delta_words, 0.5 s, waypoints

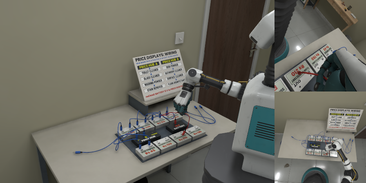R 269 742 1289, -1 100 0, -58 0 -81, 0, tips 19 39 106, 19 50 107, 7 44 63, -10 43 56, -22 41 51. Base. Camera 899, 1 42 91, 100 -2 0

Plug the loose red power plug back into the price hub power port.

R left 92 down 44 near 30 ccw 8t500509495i502491494m500500500r500500500l501500501 B500500500
